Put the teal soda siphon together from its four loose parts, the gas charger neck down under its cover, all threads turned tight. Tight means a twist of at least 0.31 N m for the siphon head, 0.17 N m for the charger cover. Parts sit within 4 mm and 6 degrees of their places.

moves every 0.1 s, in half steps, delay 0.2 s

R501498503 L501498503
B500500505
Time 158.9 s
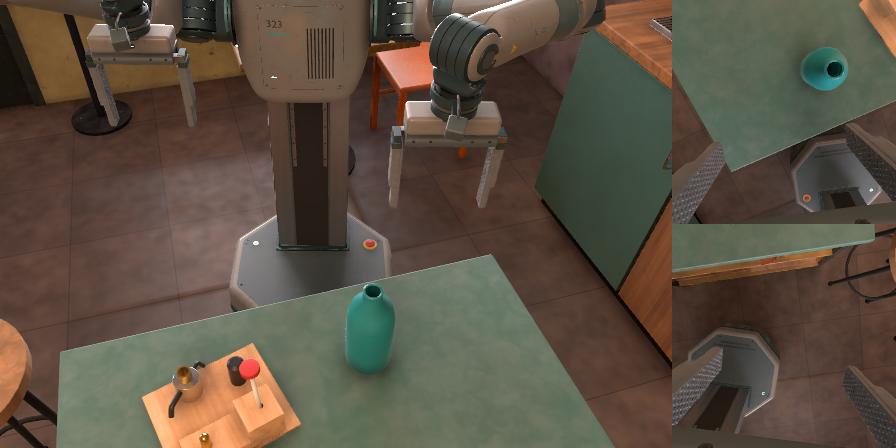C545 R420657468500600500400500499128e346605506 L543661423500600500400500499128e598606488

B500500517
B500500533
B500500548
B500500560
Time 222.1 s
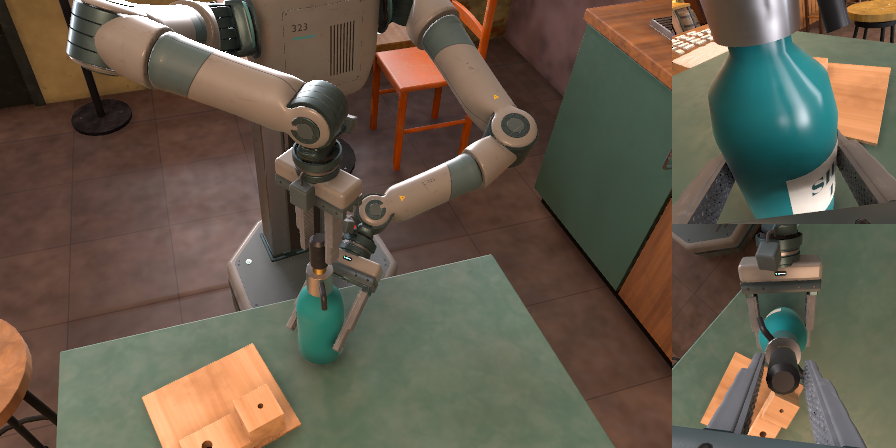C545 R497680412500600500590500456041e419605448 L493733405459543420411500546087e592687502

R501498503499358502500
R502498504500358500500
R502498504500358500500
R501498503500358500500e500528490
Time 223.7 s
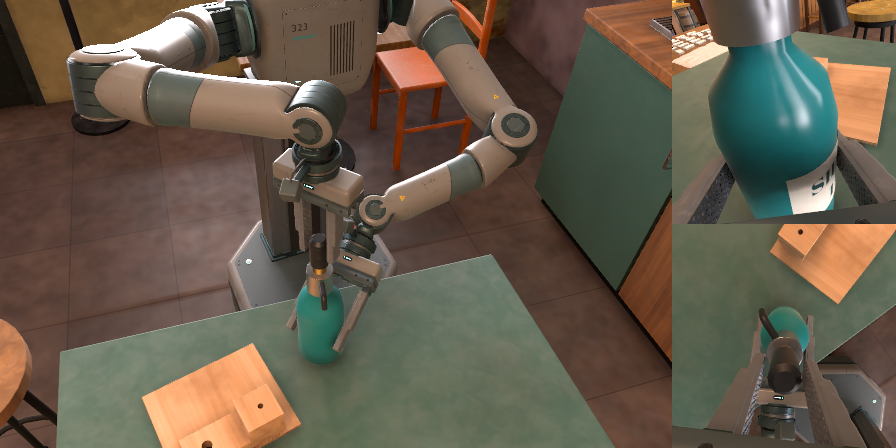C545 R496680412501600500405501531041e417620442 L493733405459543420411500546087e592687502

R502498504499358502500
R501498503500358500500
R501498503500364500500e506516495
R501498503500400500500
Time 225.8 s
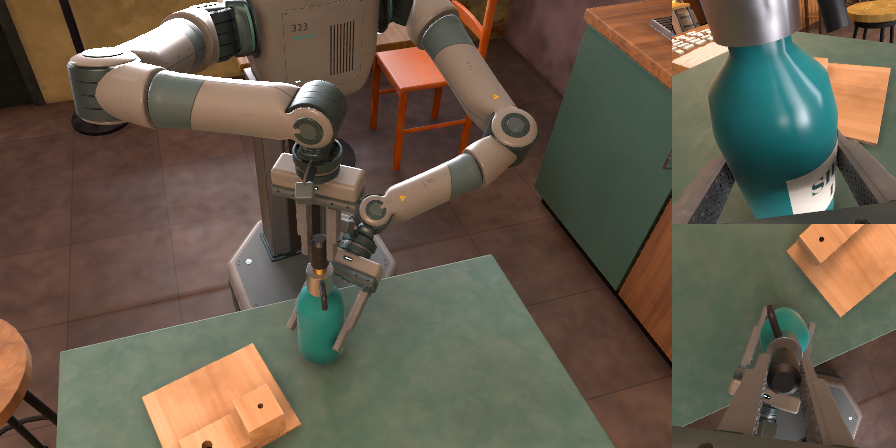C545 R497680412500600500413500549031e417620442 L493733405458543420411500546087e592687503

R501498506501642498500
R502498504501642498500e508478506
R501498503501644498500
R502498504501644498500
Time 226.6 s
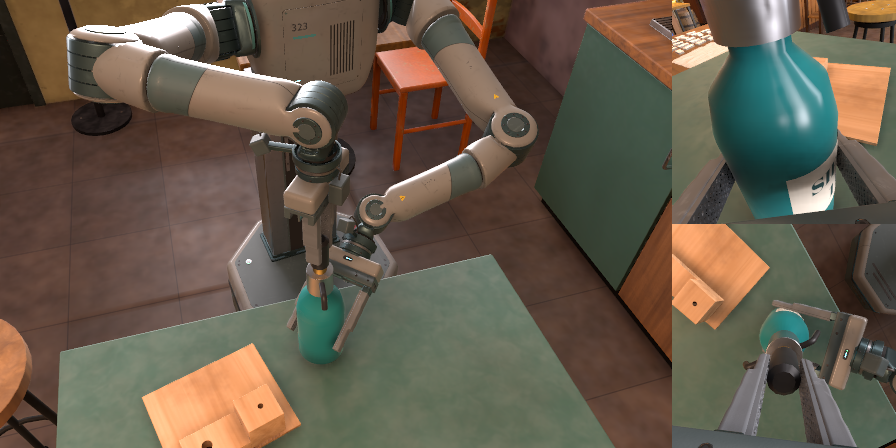C545 R496680412500600500557500582031e418612445 L493733405458543420411500546087e592687503

R502498504501644498500e512474511
R502498504501644498500
R502498504501642498500
R502498504501642498500
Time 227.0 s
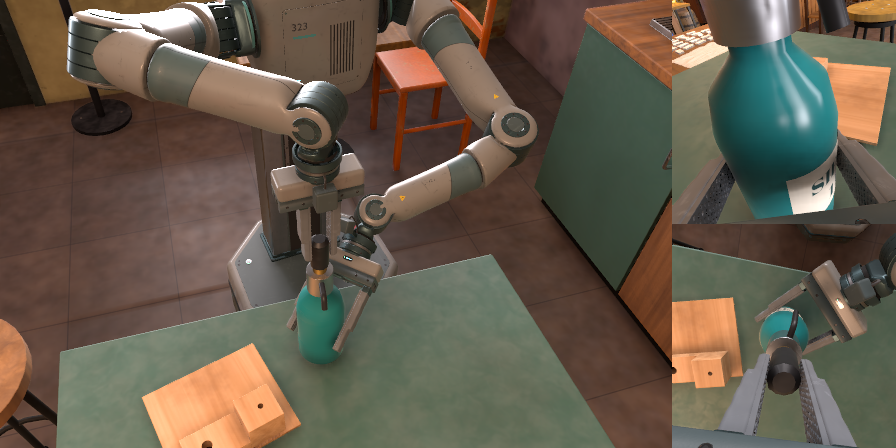C545 R496681412500600500599500514031e419607447 L493733405459543420411500546087e592687502

R502498504501642498500e518470512
R502498504500644500500
R502498504500644500500
R501498503500644500500
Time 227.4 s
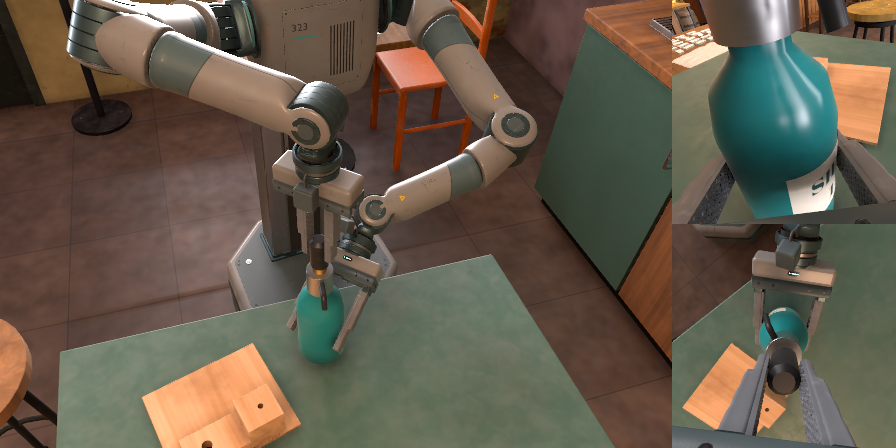C545 R497681412500600500577500436031e421601450 L493733405458543420411500546087e592687503

R501498503500644500500
R501498503500636500500
R501498503500596500500
R501496503500552500500
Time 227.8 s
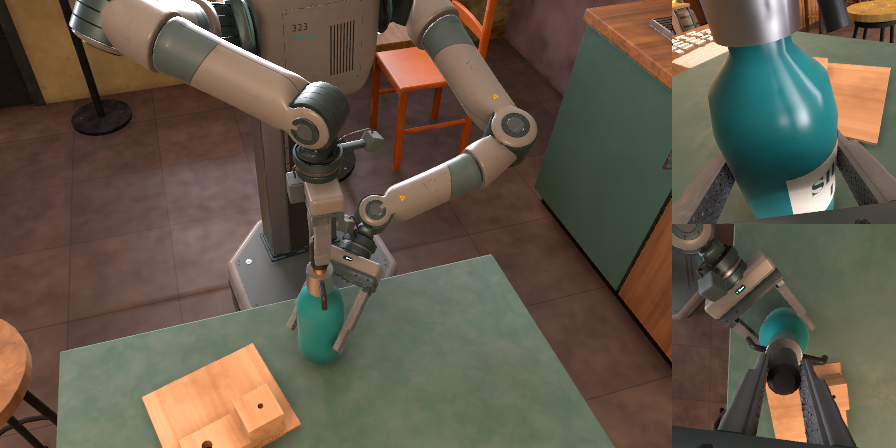C545 R496681412500600500506500400031e423596453 L493733405459543420411500546087e592687502

hold
hold
hold
hold
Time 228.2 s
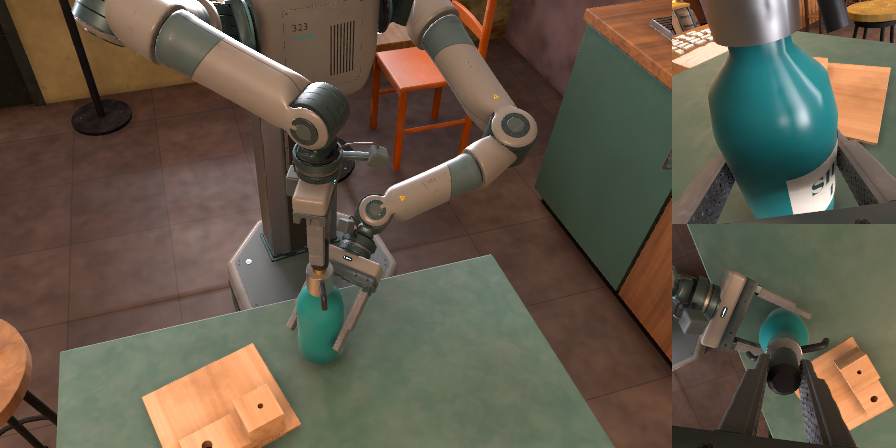C545 R496681412500600500483500401031e424594454 L493733405459544420411500546087e592687502

R502496504500498500510
R502496504500486500500
R502498504500448500500e501514491
R501500503500406500500
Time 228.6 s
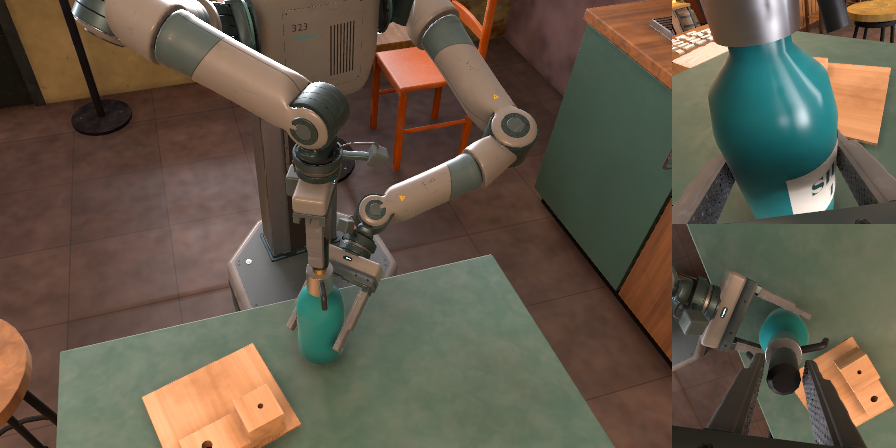C545 R497680412500600500487500401041e424594454 L493733405459543420411500546087e592687502

R501498503500374500500
R501498503500362500500
R499498504498358499500
R499498504498356499500
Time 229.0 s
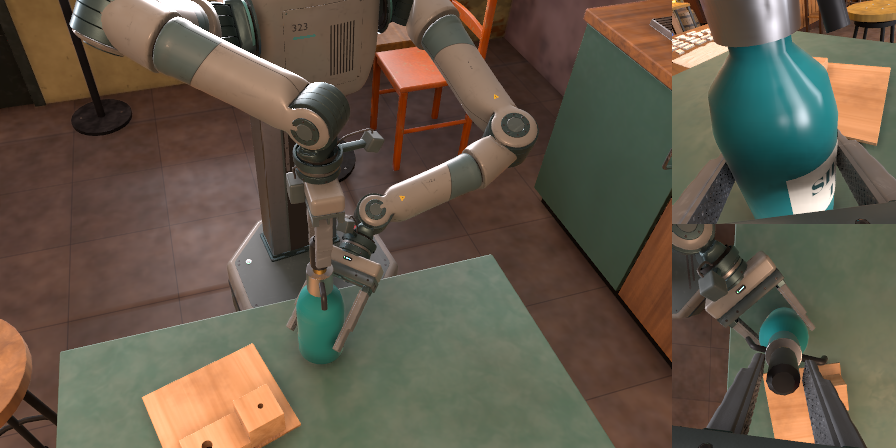C545 R497681412500600500545500411041e422599451 L493733405459543420411500546087e592687502

R499498504498356499500e495534482
R501498503500356500500
R502498504499356502500
R501498503499356502500
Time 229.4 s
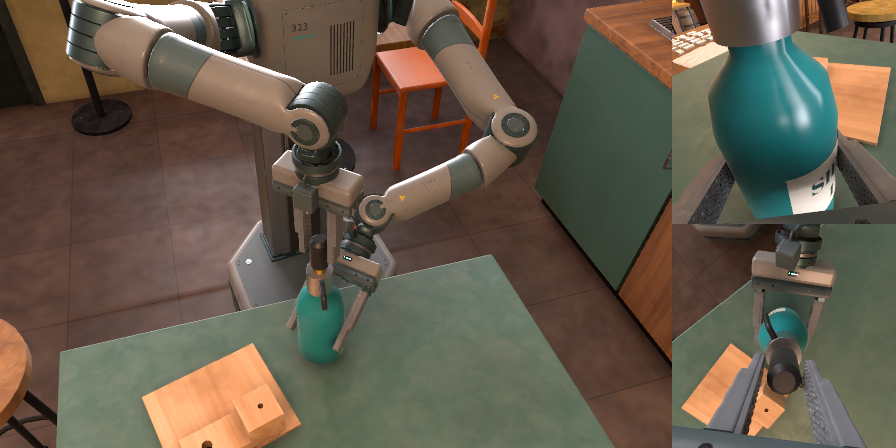C545 R496681412500600500596500473041e419604448 L493733405459543420411500546087e592687502

R501498503500356500500
R501498503500356500500e499530487
R501498503500356500500
R502498504500356500500
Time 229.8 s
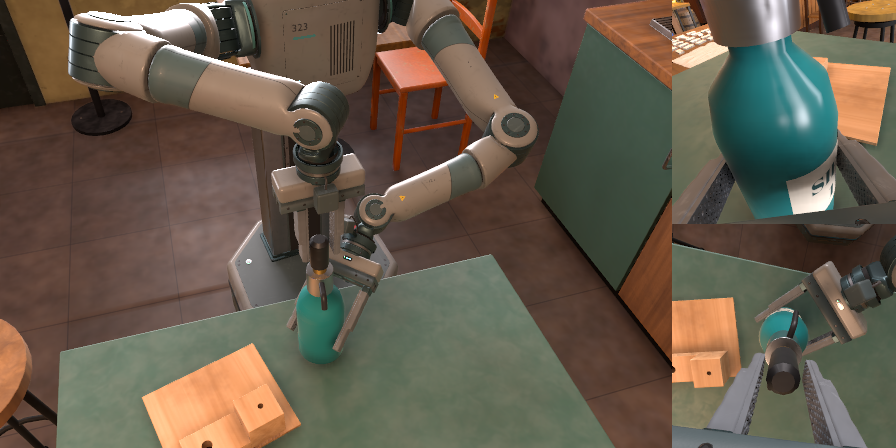C545 R497681412500600500584500554041e418610446 L493733405459543420411500546087e592687502

R502496504500356500500
R501498503500356500500e500528490
R501498503500356500500
R501498503500356500500
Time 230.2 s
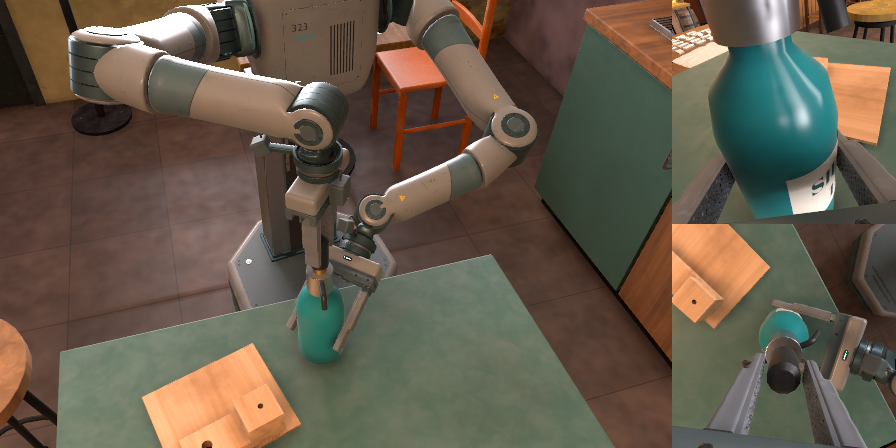C545 R497681412500600500517500599041e418614444 L493733405459543420411500546087e592687502

R501498503500356500500
R501498503500356500500e503524492
R499498504500356500500
R502496504500356500500
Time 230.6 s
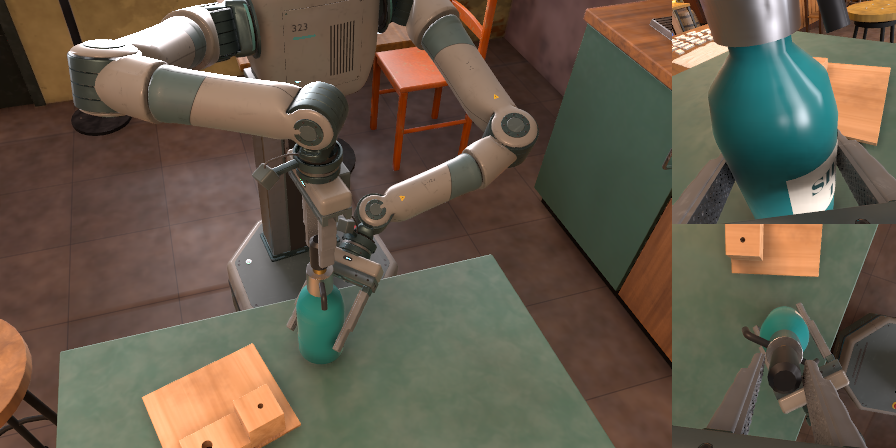C545 R496681412500600500430500572041e417619443 L493733405459543420411500546087e592687502

R502498504500356500500
R501498503500356500500e507518493
R501498503498356499500
R499498504498356499500
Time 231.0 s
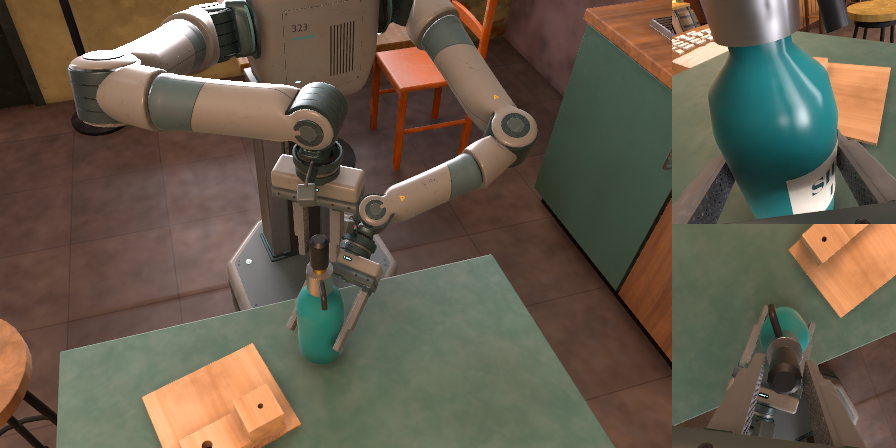C545 R497681412500600500400500507041e417622442 L493733405459543420411500546087e592687502

R502498504498356499500
R502498504499364502500
R502498504499402502500e511512495
R501496503499446502500
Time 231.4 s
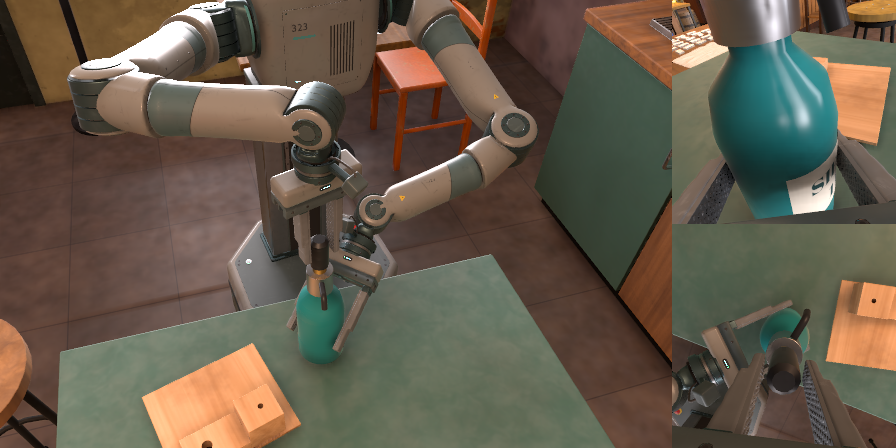C545 R497681412501600500428501431041e417625441 L493733405459543420411500546087e592687502

R501496503
hold
hold
hold
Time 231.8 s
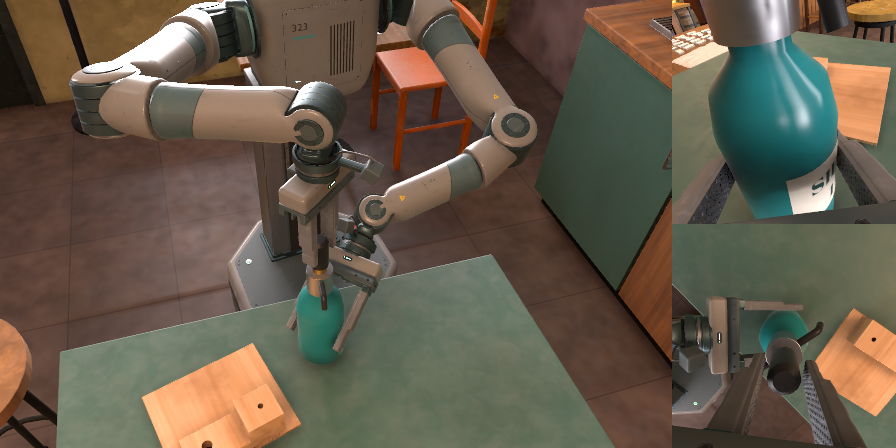C545 R496681412500600500446500416041e417626441 L493733405459543420411500546087e592687502

R501498503500504500484
R501498503500514500500
R502498504500552500500
R502498504500594500500
R502498504500626500500e505484503
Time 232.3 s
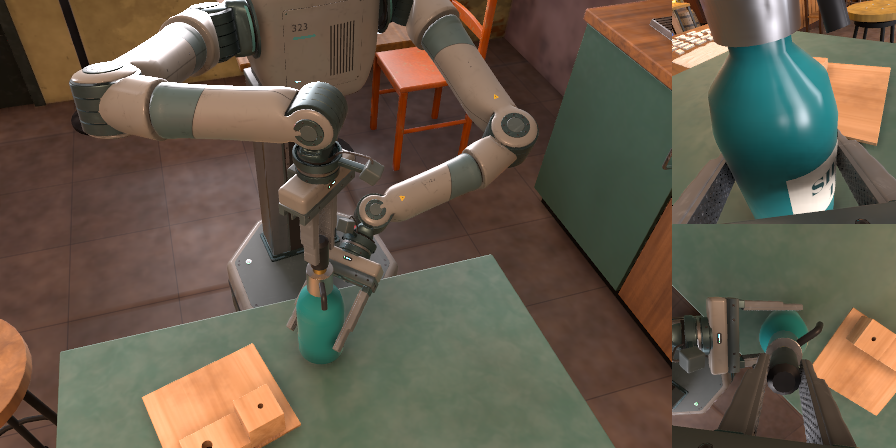C545 R496681412500600500442500419031e417625441 L493733405459543420411500546087e592687502

R502498504500638500500
R501498506500642500500
R502498504500644500500
R501498503500644500500e504482505
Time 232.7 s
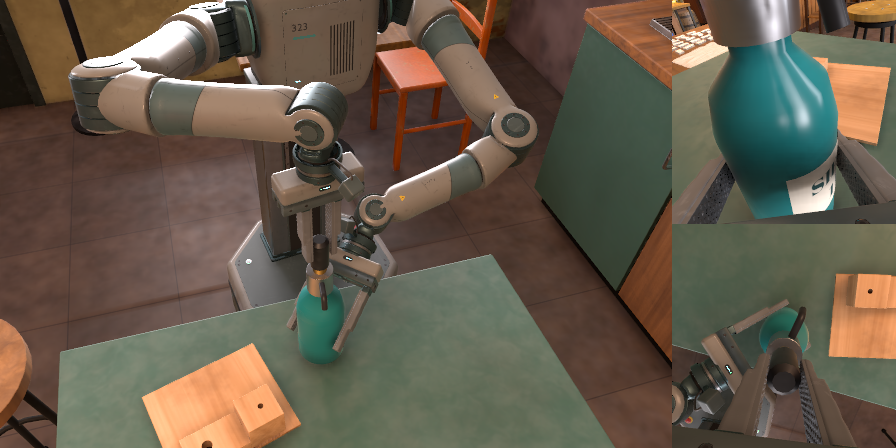C545 R497681412500600500403500475031e417623442 L493733405459543420411500546087e592687503

R501498503501644498500
R501498503501644498500
R501498506500646500500
R502498504500644500500e505480506
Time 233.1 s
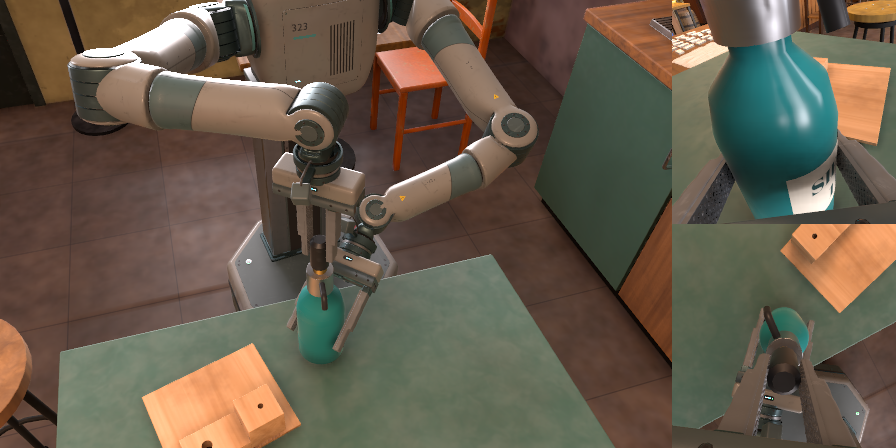C545 R496681412500600500416500555031e417619443 L493733405458543420411500546087e592687502

R502498504500644500500
R502498504500644500500
R502498504501644498500e507478507
R501498503501644498500
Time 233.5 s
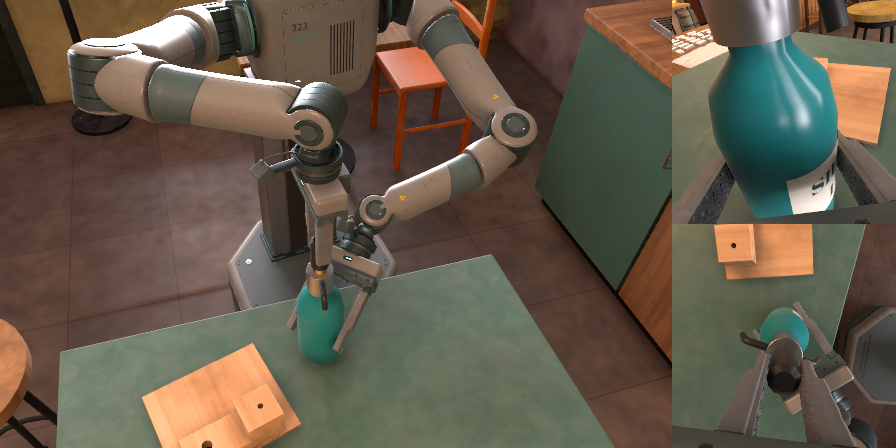C545 R496681412500600500485500599031e418616444 L493733405458543420411500546087e592687503

R502498504500644500500
R502498504500644500500
R502498504500646500500e510476510
R502498504498646499500
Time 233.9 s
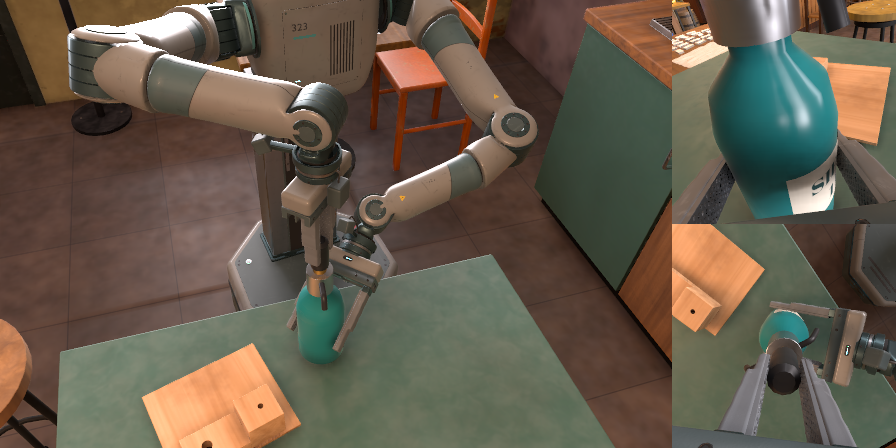C545 R496681412500600500571500571031e418611445 L493733405458543420411500546087e592687503

R501498503498644499500
R501498503500644500500e512472511
R501498503501644498500
R502498504500644500500
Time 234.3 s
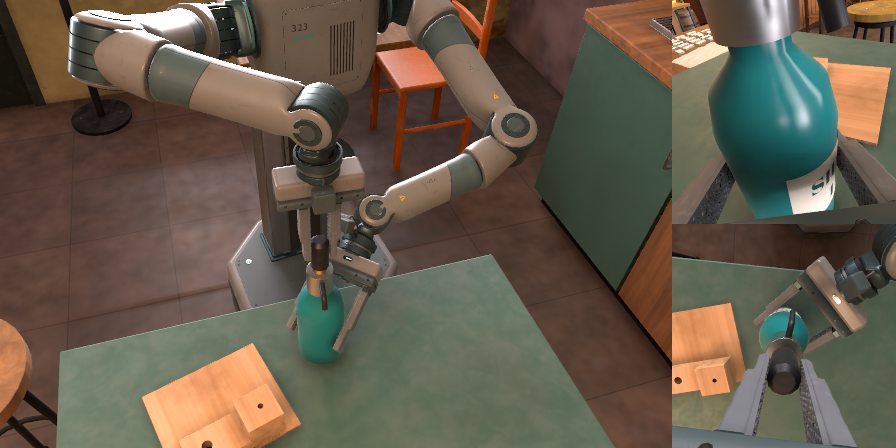C545 R496681412500600500600500505031e419607447 L493733405459543420411500546087e592687502

R502498504500644500500
R502498504500644500500e521468515
R501498503500644500500
R501498503500644500500
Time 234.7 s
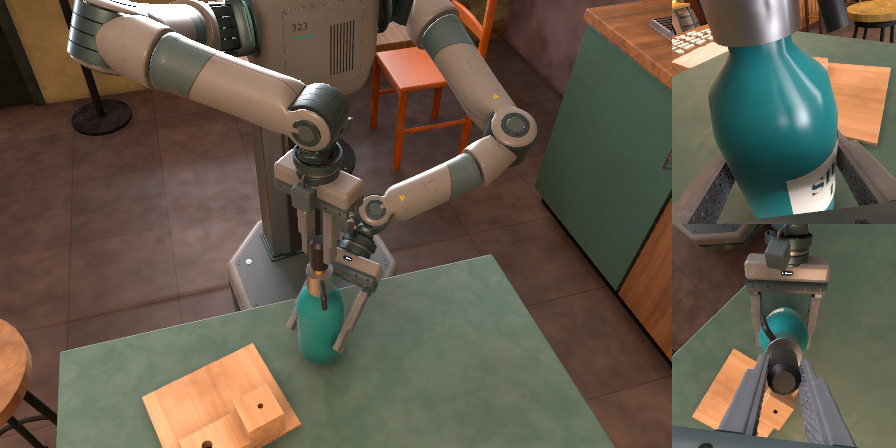C545 R496681412500600500563500422031e421601450 L493733405459543420411500546087e592687502

R502498504500636500500
R501498503500598500500
R501498503500554500500
hold
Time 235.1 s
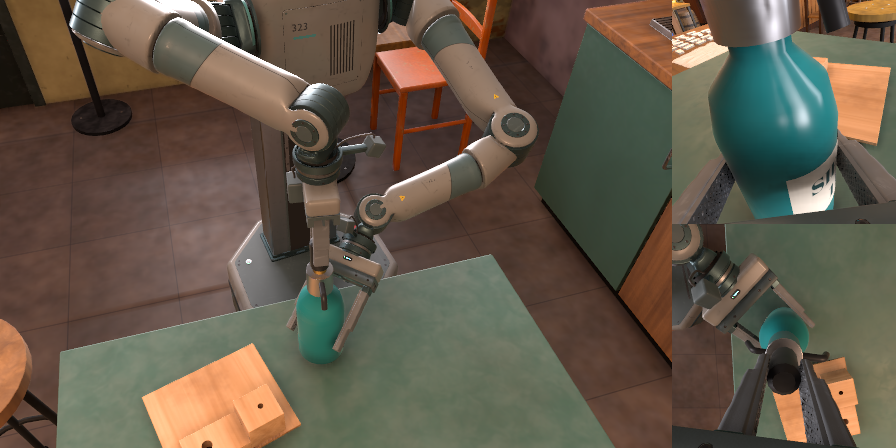C545 R496681412500600500498500400031e424595453 L493733405459543420411500546087e592687502

hold
hold
hold
R502498504500496500510
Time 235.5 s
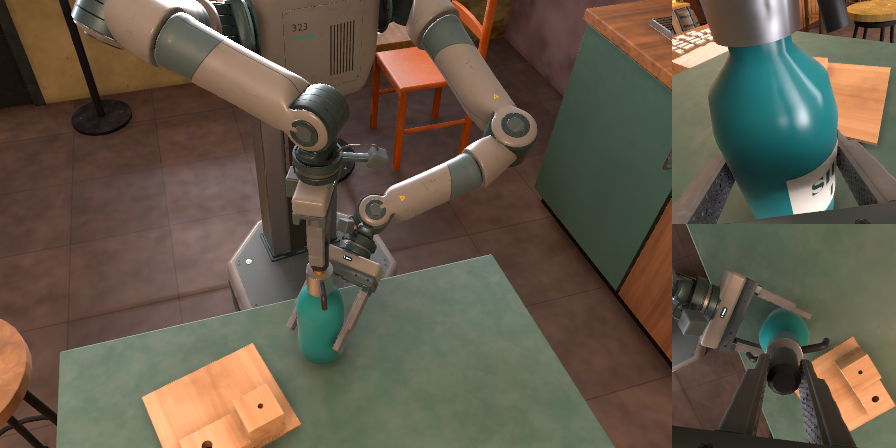C545 R496681412500600500483500402031e424595453 L493733405459543420411500546087e592687502

R502498504500486500500
R502498504500448500500
R501498503498406499500
R501498503498374499500e489534480
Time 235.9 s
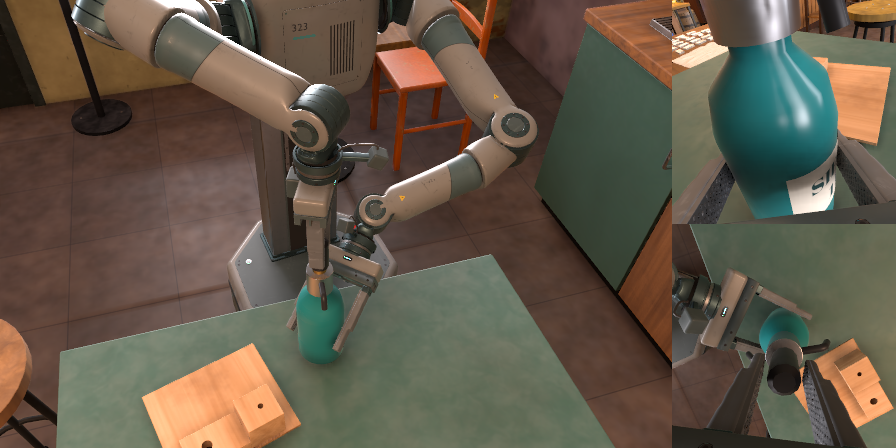C545 R497681412500600500492500400041e424596453 L493733405459543420411500546087e592687502

R499498504500362500500
R501496503500358500500
R501498503499356502500
R501498503498356499500
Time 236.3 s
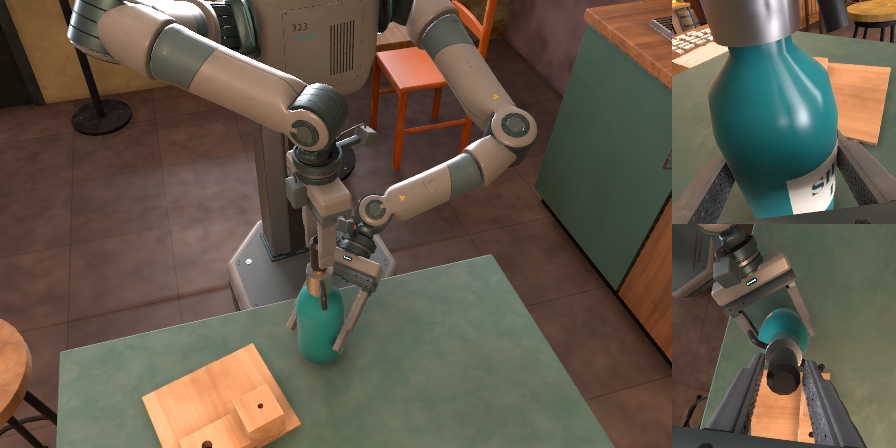C545 R497681412500600500562500422041e421601450 L493733405459543420411500546087e592687502

R501498503498356499500e494536484
R501498503500356500500
R502498504500356500500
R502498504500356500500
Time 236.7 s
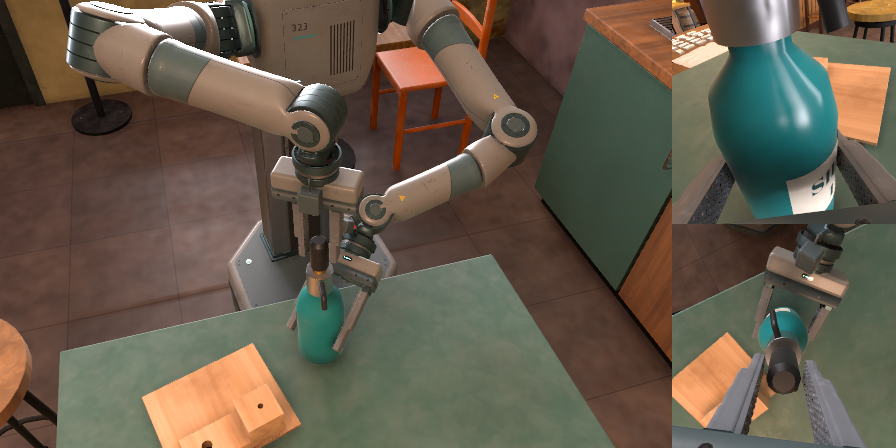C545 R496681412500600500600500494041e419607447 L493733405459543420411500546087e592687502

R501498503500356500500e499530487
R501498503498356499500
R499498504498356499500
R502498504498356499500
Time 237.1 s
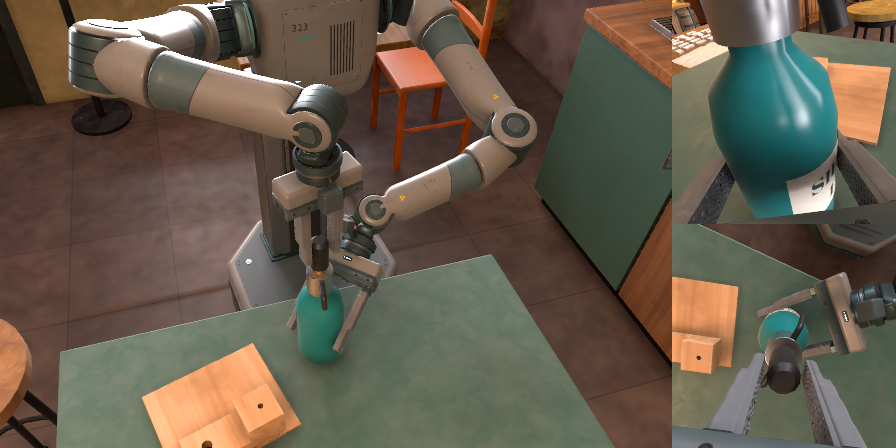C545 R497681412500600500571500570041e418612445 L493733405459543420411500546087e592687502

R501498503500364500500e504524491
R501498503499402502500
hold
R501496506500480500500
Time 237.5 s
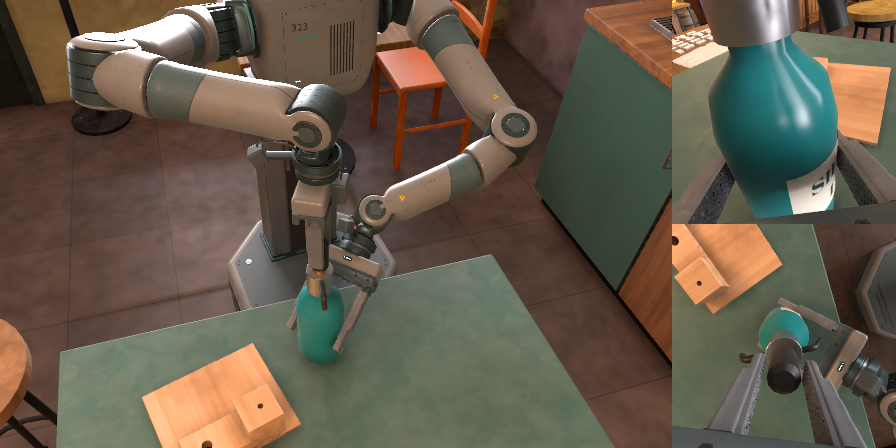C545 R496682412500600500503500600041e417616444 L493733405459543420411500546087e592687502

hold
hold
hold
R501498503500504500484
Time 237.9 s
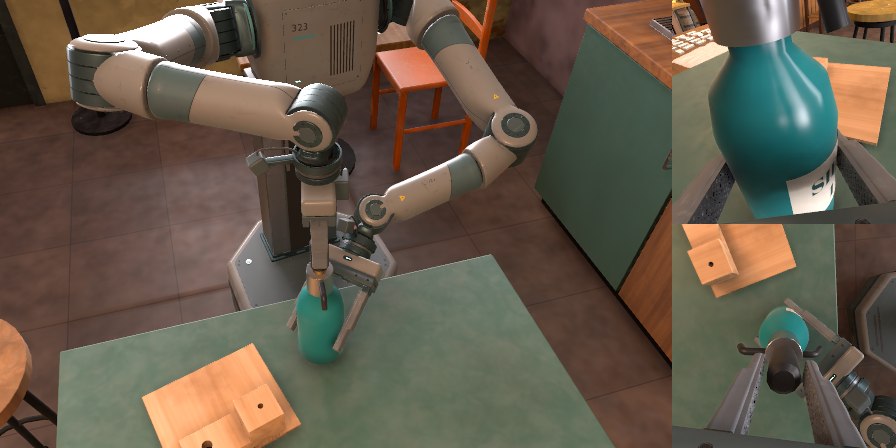C545 R496681412500600500494500600041e417616444 L493733405459543420411500546087e592687502

R501498503500514500500
R501498503500546500500
R501498503499582502500
R501498503499610502500
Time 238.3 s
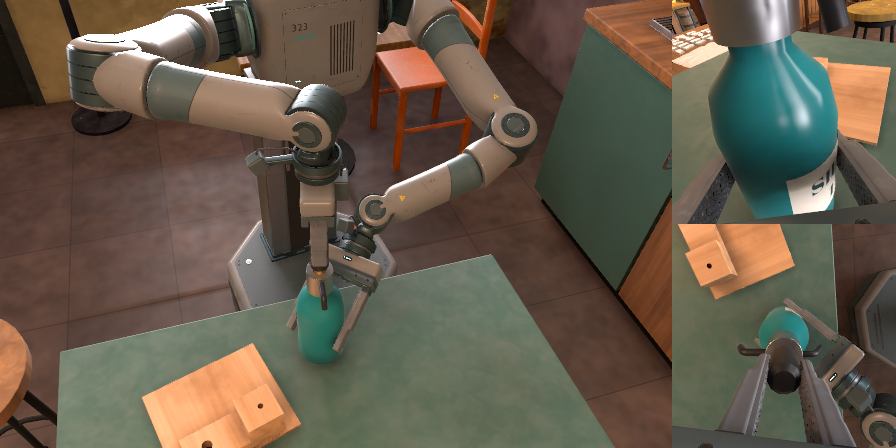C545 R496681412500600500503500600031e417616444 L493733405459544420411500546087e592687502

R502498504500622500500e510480507
R501498503500624500500
R502498504500624500500
R502498504500626500500
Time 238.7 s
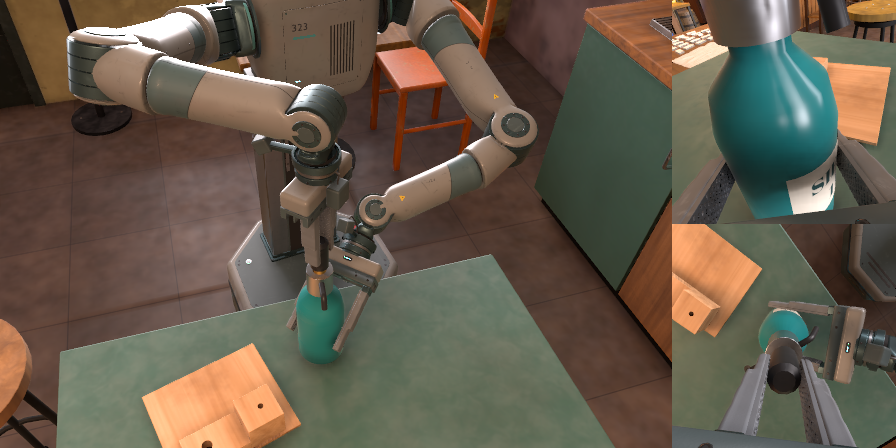C545 R496681412501600500564500577031e417612445 L493733405459543420411500546087e592687502

R502498504500626500500e514476507
R502498504500626500500
R502498504502626501500
R502498504500628500500
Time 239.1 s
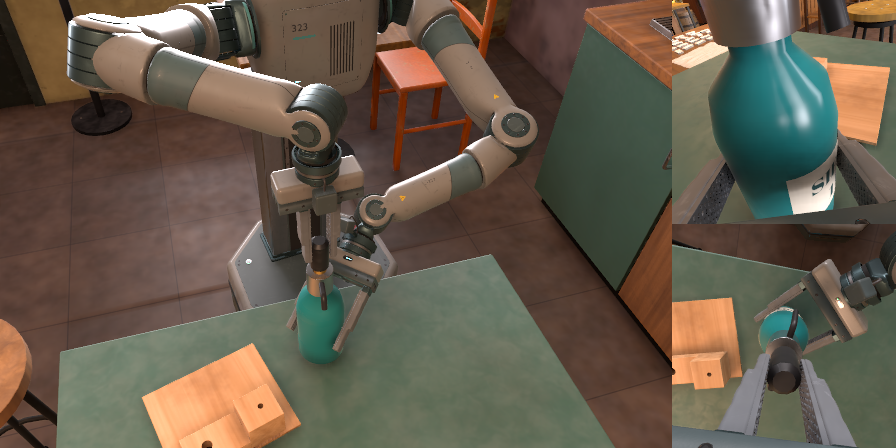C545 R496681412500600499599500516031e418608447 L493733405458543420412500547087e592687503

R501500506501622498500
R501500503500588500500
R501498503501550498500
hold
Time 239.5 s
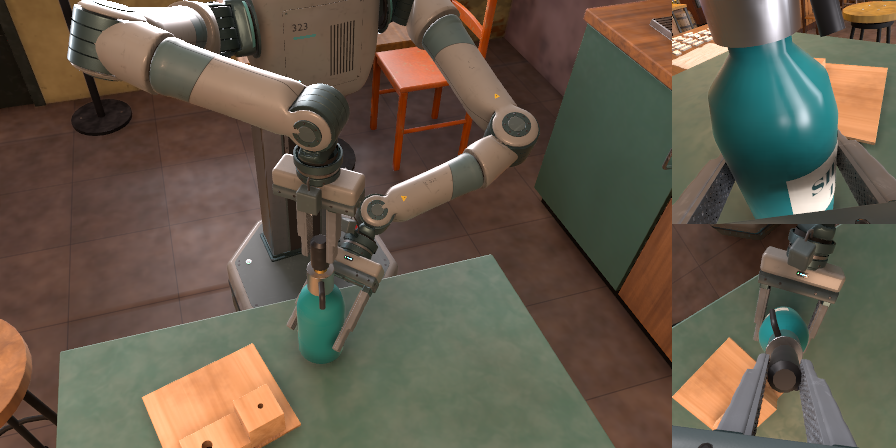C545 R496682412500600500588500452032e420605448 L493733405457543421412500547087e592686503

hold
hold
hold
R502498504500502500540 L502496501497498501540
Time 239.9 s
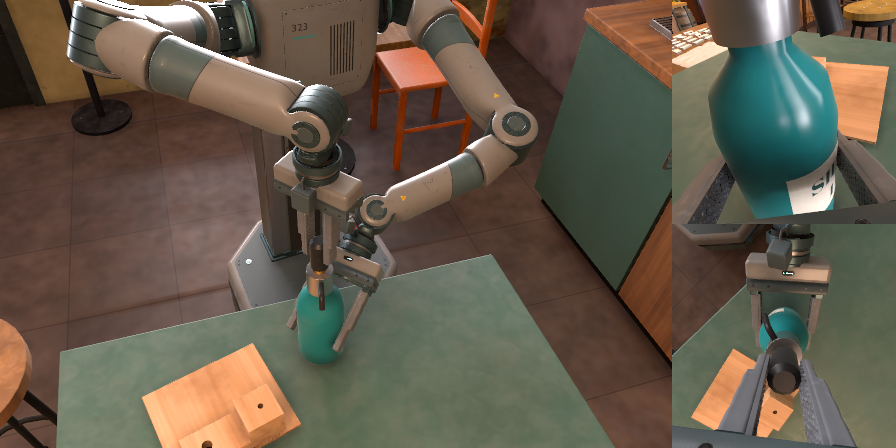C545 R496682412500600500584500446031e420604448 L493733405458544421412500547087e592686502

R502498504500502500540 L502496501497498501540
R502498504500502500539 L502496501499498502540
R501498503 L502496501500498500540
Re506496502 L501498503500498500536
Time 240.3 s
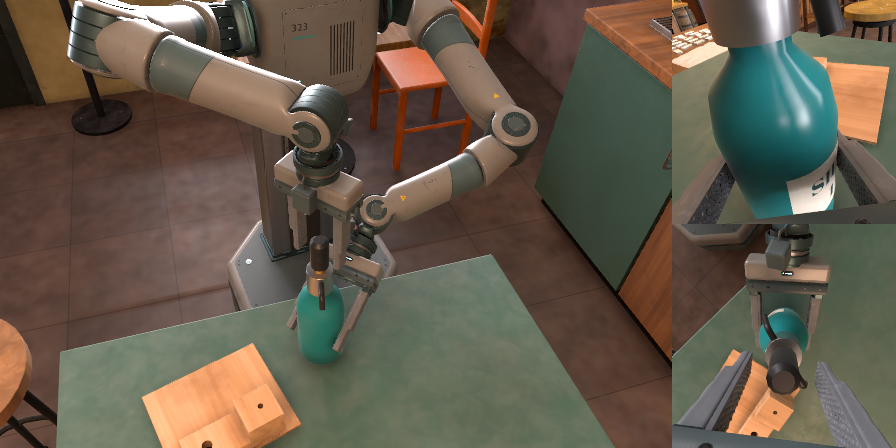C545 R497682412500600500584500445075e420604448 L493733405458544420411500546092e592686502

hold
R501490503 L505492513
R501478503 L516480530
R501460503 L529464554
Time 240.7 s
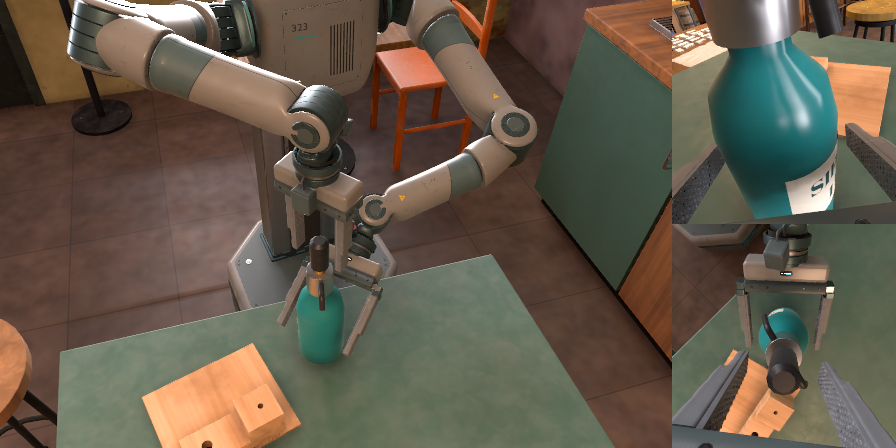C545 R497682412500600500583500445075e420603449 L493733405459544420411500546128e592687502

R502444504 L539450578
R502430504 L546442592e575470539
R501424506 L548438596e577466543
R501422503 L544444588e569464540
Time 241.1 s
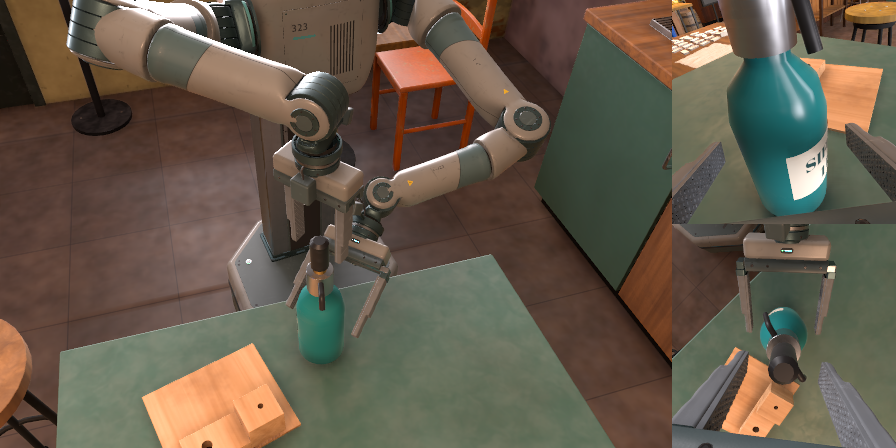C545 R497674412500600500583500445075e420600450 L499726416459544420411500546128e602684507

R501426503 L537452574
R501434503 L524468553
R501446503 L514480529
R501462503
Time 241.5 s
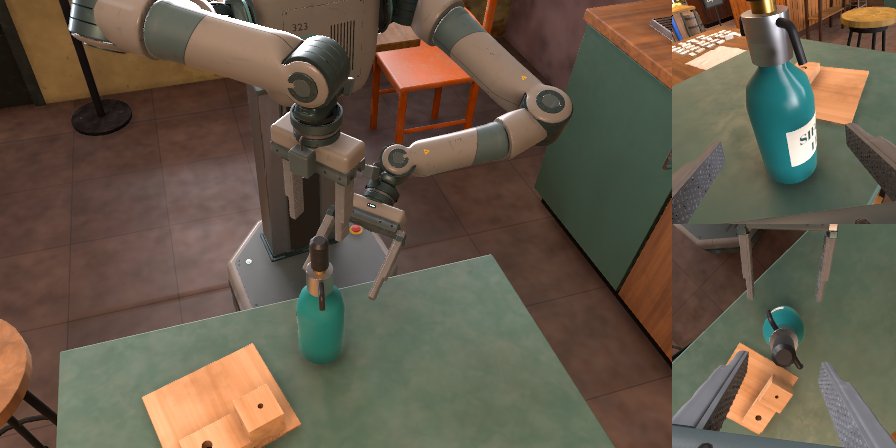C545 R497662412500600500583500445075e421596453 L505718429459544420411500546128e611679513

hold
hold
hold
hold
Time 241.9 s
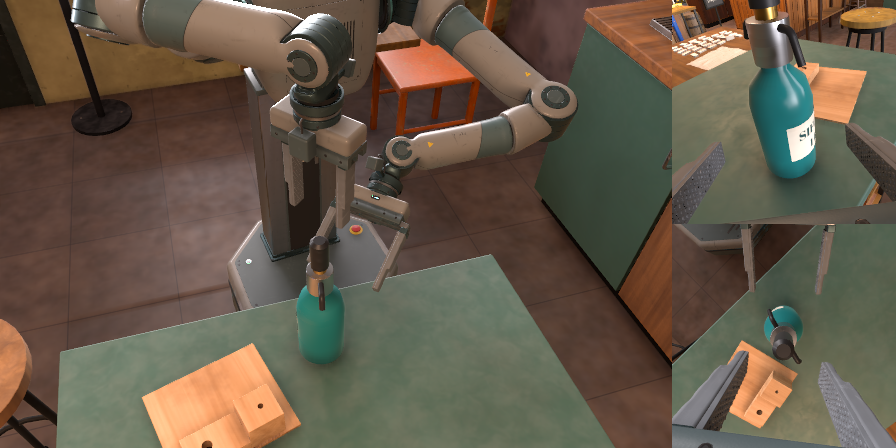C545 R497657412500600500583500445075e422594454 L506717430459544420411500546128e613678514

hold
hold
hold
hold
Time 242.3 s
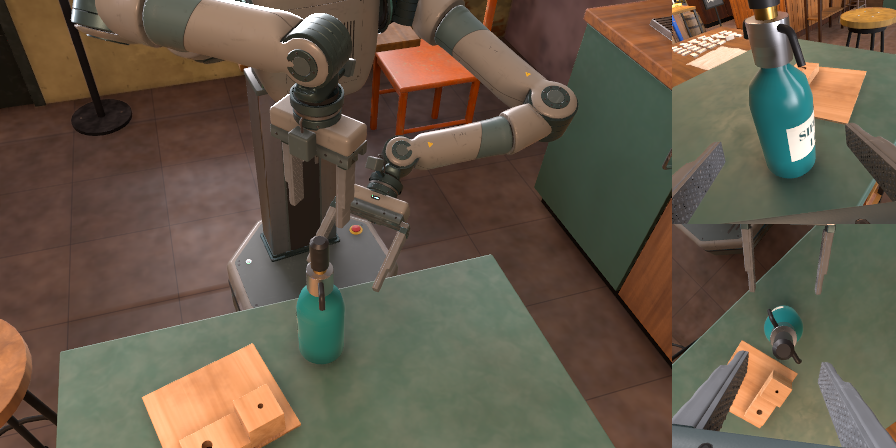C545 R497657412500600500583500445075e422594454 L506717430459544420411500546128e613678514

hold
hold
hold
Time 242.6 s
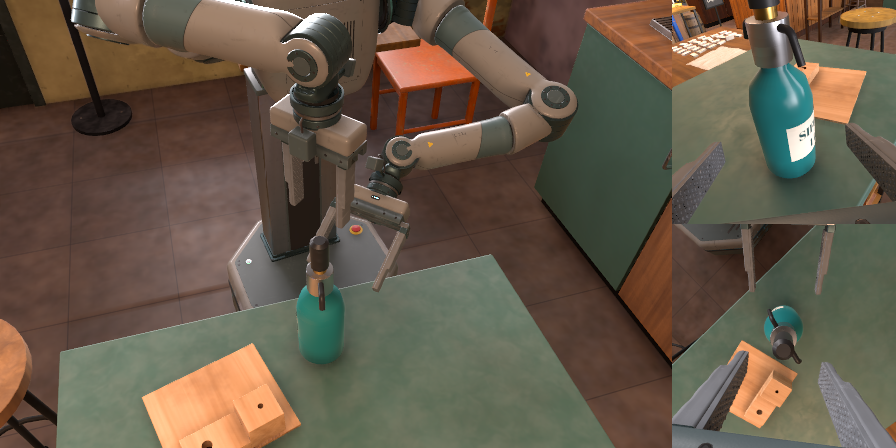C545 R497657412500600500583500445075e422594454 L506717430459544420411500546128e613678514

hold
hold
L501498503
done
